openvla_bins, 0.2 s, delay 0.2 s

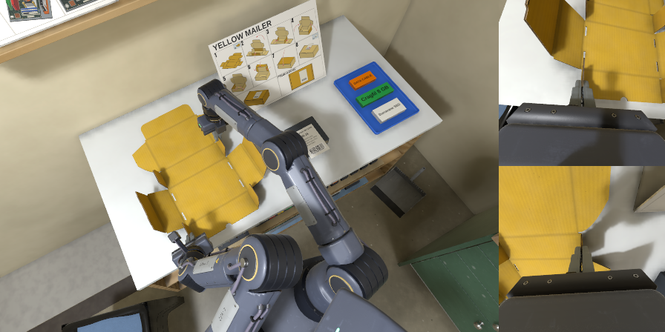R -113 -105 1156, -1 50 87, 85 -45 27, 2. L -184 226 1021, -23 -20 95, 85 -52 9, 2. Base. Camera 1078, -3 -40 -92

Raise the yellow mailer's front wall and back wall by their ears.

129 130 125 139 123 130 0 125 124 126 111 135 125 0 128 128 128
